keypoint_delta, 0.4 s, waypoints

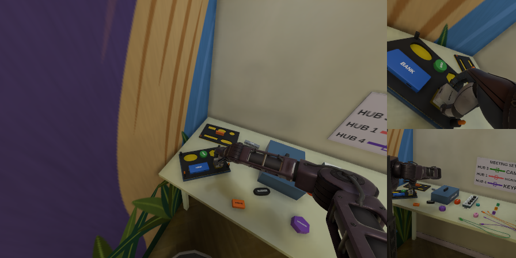R 130 563 401, 0 100 0, -22 0 98, 35, tips 13 15 104, 20 63 105, 5 63 105, -8 35 47, -18 35 42. Base. Camera 1396, 0 65 76, 100 0 0

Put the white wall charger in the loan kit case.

R500508498498501517505500488t501514497i499492498m499493498r500500500l500500500 B500500500
